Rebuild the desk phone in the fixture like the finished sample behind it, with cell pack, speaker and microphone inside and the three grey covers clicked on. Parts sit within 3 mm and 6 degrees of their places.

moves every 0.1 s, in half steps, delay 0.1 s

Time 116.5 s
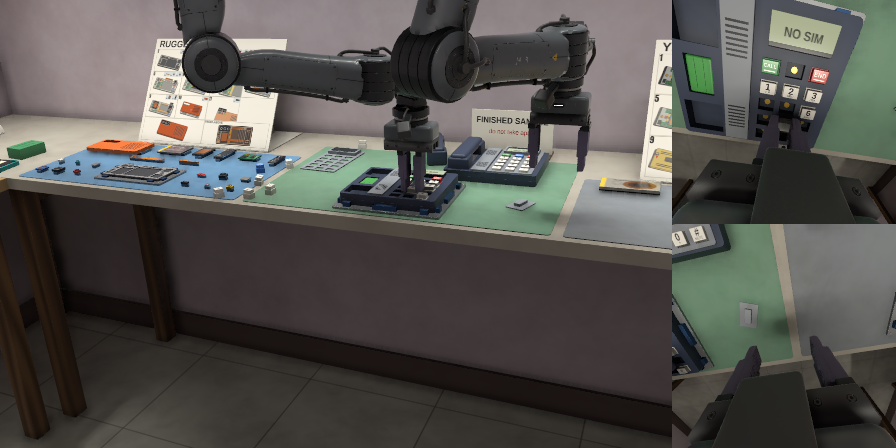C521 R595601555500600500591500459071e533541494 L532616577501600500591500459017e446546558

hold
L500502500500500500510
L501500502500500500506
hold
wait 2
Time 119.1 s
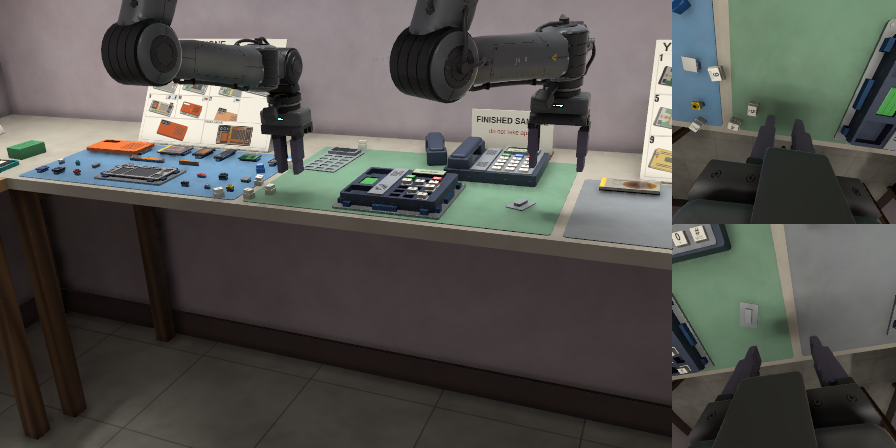C521 R595601556500600500591500459071e533541494 L466612606501600500590500457026e429536525

L456524520
L481518511501500502500
L495508503
L500502500
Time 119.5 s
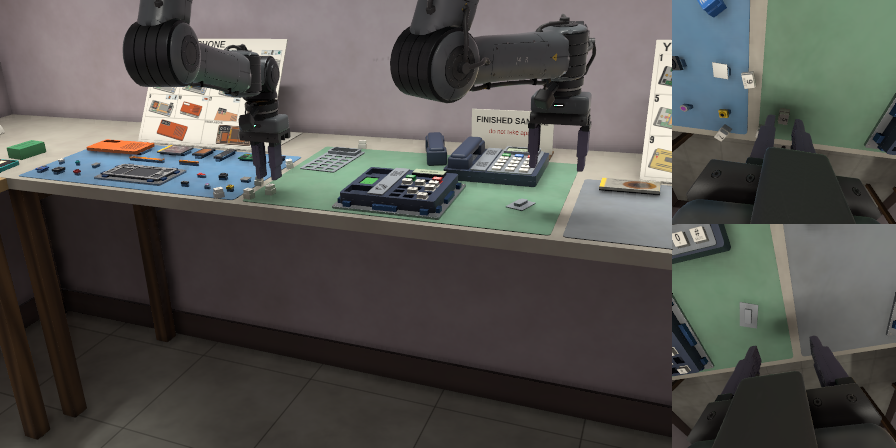C521 R595601556500600500591500459071e533541494 L459616608500600500590500456026e433537525

hold
hold
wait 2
L500510500500498500500
L502520499500496500500
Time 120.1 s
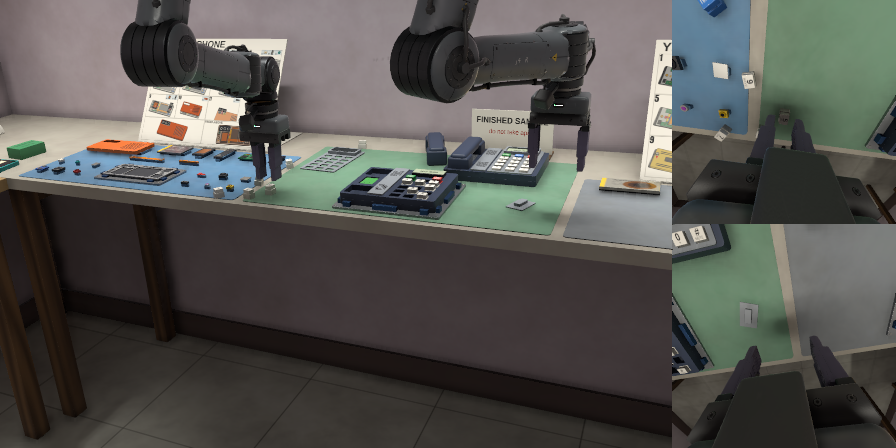C521 R595601556500600500591500459071e533541494 L460616608500600500590500456026e433537525

L503522501
L501520502500498500500
L500512500
L500504500
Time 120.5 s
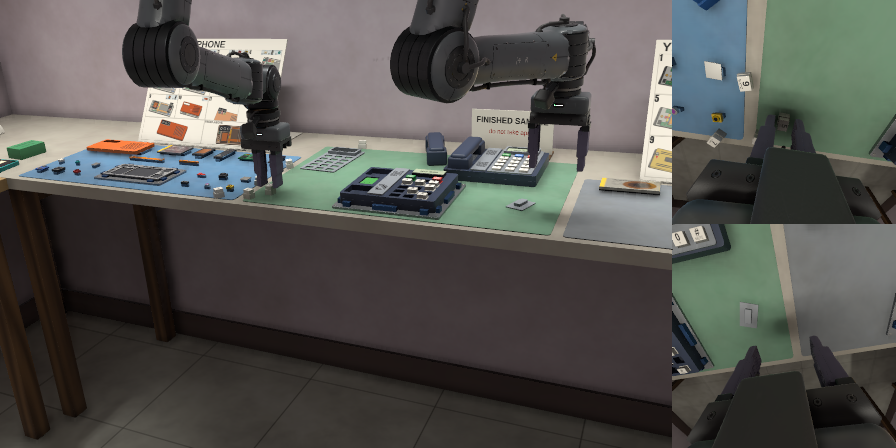C521 R595601556500600500591500459071e533541494 L460621608500600500591500458026e433537526

hold
L500500500500500500483
hold
hold
